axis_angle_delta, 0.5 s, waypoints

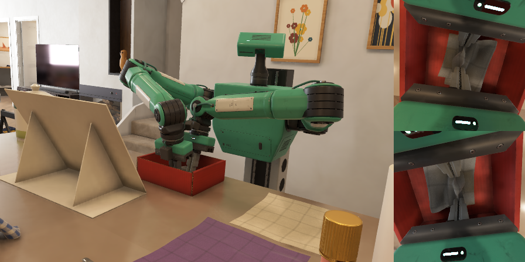R 579 -7 943, -20 0 -98, 1 100 0, 2. L 505 -6 945, 25 -1 -97, -2 -100 0, 2. Base. Camera 1337 578 1286, -81 -55 -20, -57 82 6

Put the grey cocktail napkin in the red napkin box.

right position: -0.1 0.0 -0.3; gripper: 0.0
left position: 0.0 0.0 -0.2; rotation: 0.59 0.81 -0.04 0.2; gripper: 0.0
